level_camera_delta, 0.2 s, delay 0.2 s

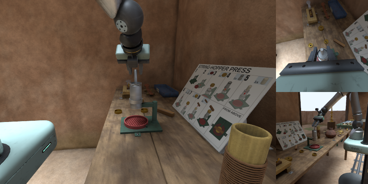R -10 45 526, 6 67 74, 100 0 -8, 32. Base. Camera 1052, 0 25 97, 100 1 0

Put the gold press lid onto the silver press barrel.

R499481496501501501516
